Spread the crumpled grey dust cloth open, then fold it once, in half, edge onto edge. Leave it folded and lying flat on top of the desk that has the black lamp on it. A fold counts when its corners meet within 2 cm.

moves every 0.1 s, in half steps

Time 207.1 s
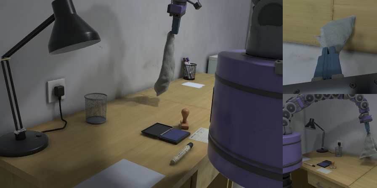C516 R542523588494597523465520409002e555444517

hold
R497504492498498499500
R496514487493494496500
R492530476485488494500
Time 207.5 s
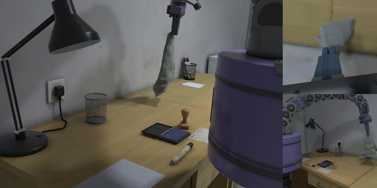C516 R541525586494598521467518407002e554445518

R486544466481482493500
R484554458481482493500
R481558450483484494500
R476562442488488496500
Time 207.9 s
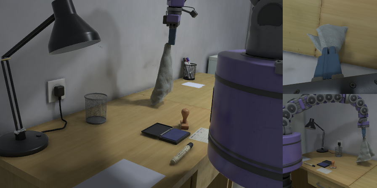C516 R538537578498600507480506402002e549452520

R473564434492490498500
R473564430494492499500
R472562432496492500500
R472562432496492498500
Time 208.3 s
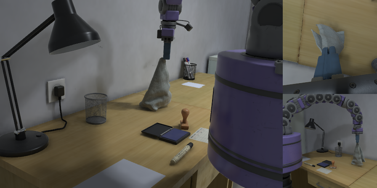C516 R531552565499600502486502401002e547454517

R474562433496494498500
R473564434497496501500
R474562437497500501500
R478562439497504501500
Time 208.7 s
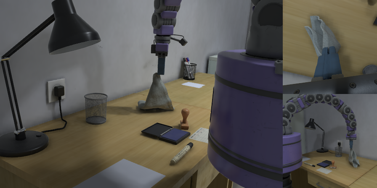C516 R525567551500600500489500401002e542460514

R477560441500506500500
R477560441500506500500
R475558444501504503500
R477562441499506502500
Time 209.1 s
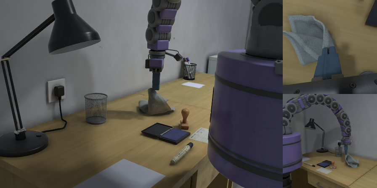C516 R520581539500600500485500401002e536467512

R477560441499506502500
R476560442500506500500
R477562441500506500500
R477560441499506502500
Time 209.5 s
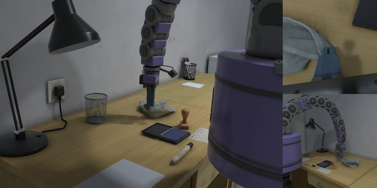C516 R515595527501600500480500402002e528477508

R477552448499506502500
R484538460
R491524473502502501500
R497510485
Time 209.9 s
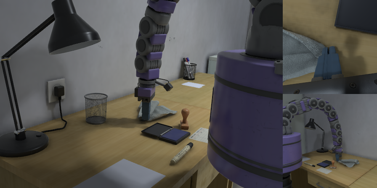C516 R511604519500600500477500403002e523485505

hold
hold
hold
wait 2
R501496498498500499516
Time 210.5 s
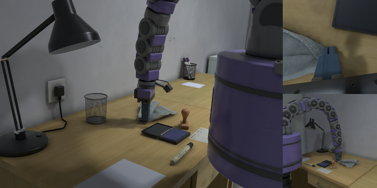C516 R511605518500600500477500403002e522485505

hold
R501496498
hold
hold
hold
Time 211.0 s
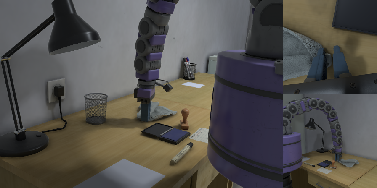C516 R511604518500600500477500403018e522485505

R501484494
R498468490
R497442492
R497422496500500500508
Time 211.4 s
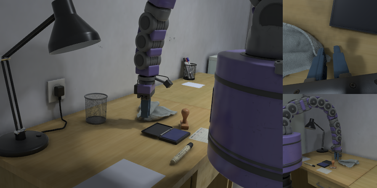C516 R511598517500600500477500403018e523479504

R504414518
R514424539500500500510
R513444540
R509466525
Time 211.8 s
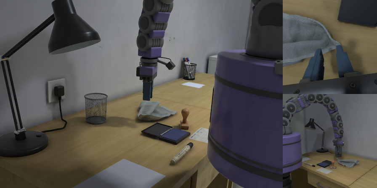C516 R513583523500600500476500403028e529466505

R503484511
hold
hold
hold
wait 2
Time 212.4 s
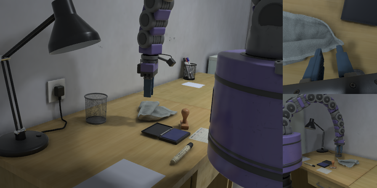C516 R513581524500600500477500403028e529465505

R500498504500496500500
R499500515500490500500
R500506530500480500500
R502508544500472500500
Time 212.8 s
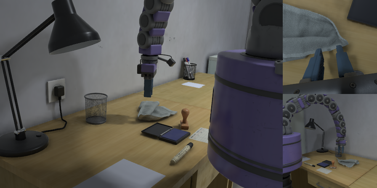C516 R513583529500600499487499401028e530467507

R500508556502468501500
R498510560502464501500
R499512563502462501500
R498512560502462501500
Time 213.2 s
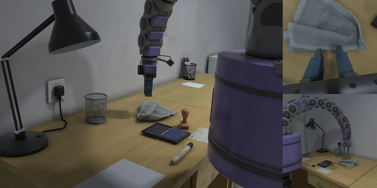C516 R513586543500600500514500401028e530474511

R498510560500464500500
R499512563503464499500
R497512562503462499500
R499512558502462501500
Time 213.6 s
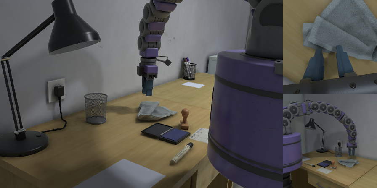C516 R512589557500600500541500409028e528483516

R498510555502466501500
R498510548502470501500
R499506533500478500500
R501502521502486501500
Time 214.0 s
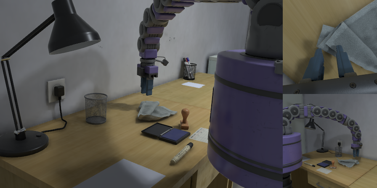C516 R512591566500600500558499419028e528492521

R501498507
hold
R499496497500500500500
hold
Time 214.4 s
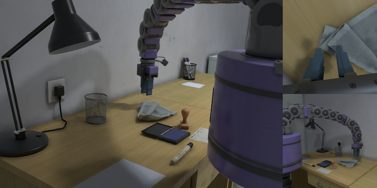C516 R512591567500600500559500419028e529493522

R501498498
R501504498
R499514497
R497530496
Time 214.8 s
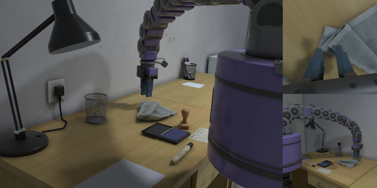C516 R512594567500600500559500419028e529495522

R498542495
R500542496
R499532497
R498522499
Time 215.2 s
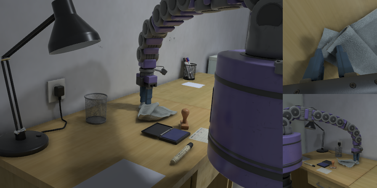C516 R511602567500600500559500419028e528504522

R501518498500500500497
R502510496500500500508
R502502496502500501490
R501498498502500501490
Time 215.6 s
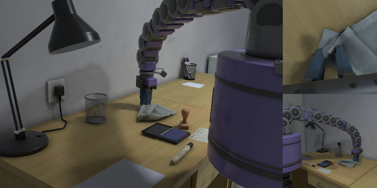C516 R511604567500600500559500419022e528507522

R501500498500500500490
R501500498500500500491
R501498498500500500492
R501498498500500500494
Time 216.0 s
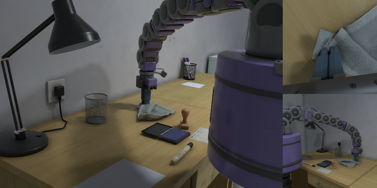C516 R512605567500600500559500420003e528507522

hold
hold
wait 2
R495488497502498501500
R488474496
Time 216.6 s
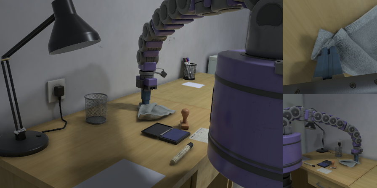C516 R511604567500600500560500420003e528506522

R477450493500494500500
R466432491500490500500
R451418490504486502500
R439416487504484505500
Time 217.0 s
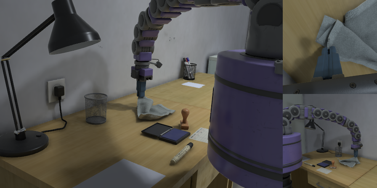C516 R504592565499600501565502424003e524494520

R428422483505480507500
R421434484506478510500
R413464484510476512500
R407496488513474514500
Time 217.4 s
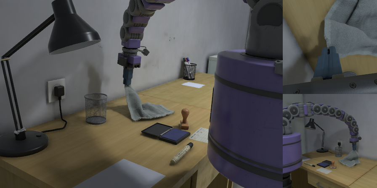C516 R487579562492600506576510436003e518484516

R417532491513476514500
R431556494511478513500
R451566495509484509500
R466568496506490505500
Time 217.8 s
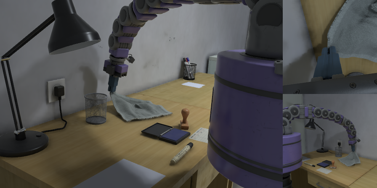C516 R472589561483598511584520450003e512495513

R475564496506492505500
R481564497505494503500
R489550499504496502500
R493534501504498502500
